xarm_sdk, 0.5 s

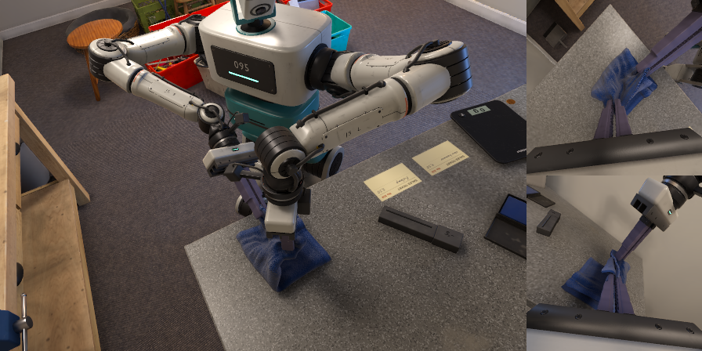R 419 234 100, 42 82 -40, 87 -24 43, 5. L 456 331 112, 0 -1 -100, -90 -45 0, 6. Camera 743 556 741, -48 -44 -75, -57 81 -11
right.set_servo_cartesian([419.1, 234.1, 99.7, 132.8, -54.4, 115.8])
right.set_gripper_position(32)
left.set_servo_cartesian([456.4, 330.7, 111.7, 179.9, -0.5, -63.5])
left.set_gripper_position(40)

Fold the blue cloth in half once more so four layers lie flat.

right.set_servo_cartesian([382.9, 253.9, 65.0, 118.3, -37.7, 128.1])
right.set_gripper_position(0)
left.set_servo_cartesian([421.8, 352.3, 72.8, 179.9, -0.1, -72.1])
left.set_gripper_position(0)
